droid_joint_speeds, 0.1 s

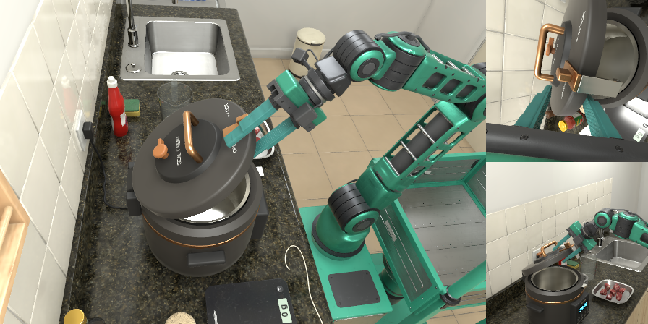R joints -8 -28 0 106 0 57 90, 659 0 411, 70 10 -70, -70 -10 -71, 58. Camera 795 484 925, -19 -64 -74, -98 16 12

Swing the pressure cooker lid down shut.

[-0.06, -0.39, -0.01, 0.72, -0.02, -0.44, 0.01, 0.55]
